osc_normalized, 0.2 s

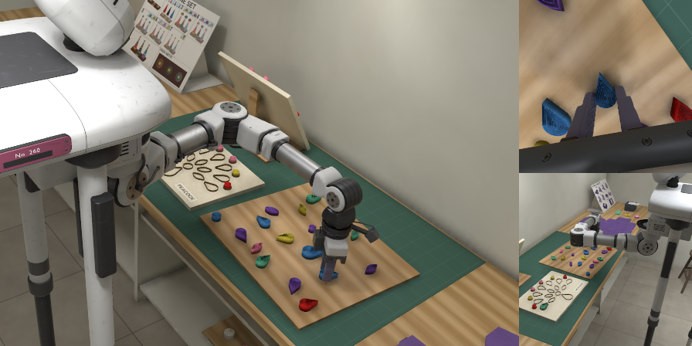R 638 -280 832, 0 -1 -100, -60 -80 1, 27. Base. Camera -296 -977 1843, 58 60 -55, 77 -63 11

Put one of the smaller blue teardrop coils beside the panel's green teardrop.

[0.002, 0.039, 0.088, 0.013, -0.004, -0.028, 0.58, 0.000, 0.000, 0.000]
